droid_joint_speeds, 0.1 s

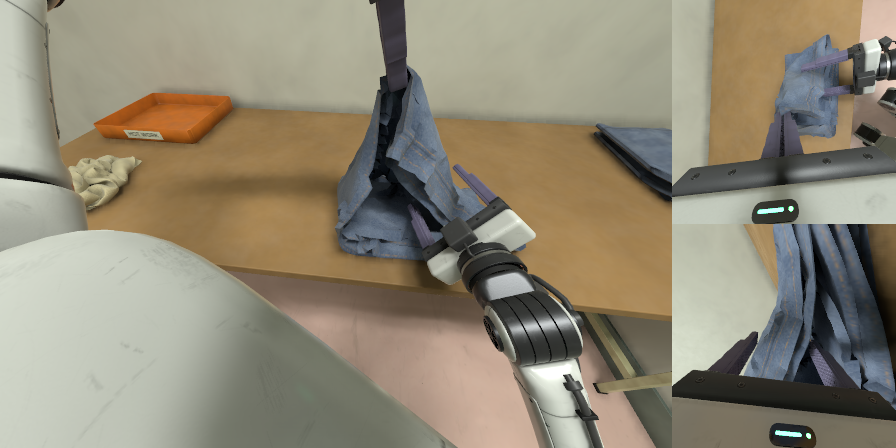R joints 23 10 -45 123 -1 -53 151, 515 78 906, 80 59 -14, -45 43 -79, 96. L joints 137 44 -96 102 108 -91 6, 474 182 1091, 46 -8 -88, -72 -61 -32, 3. Torso joints 216. Base. Head 35 48. Camera 135 45 1184, 55 38 -74, 57 -82 0

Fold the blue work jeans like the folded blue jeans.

[0.00, 0.00, 0.00, 0.00, 0.00, 0.00, 0.00, 0.38, 0.00, 0.00, 0.00, 0.00, 0.00, 0.00, 0.00, 1.00, 0.000, 0.000, 0.000, 0.00, 0.00, 0.00]
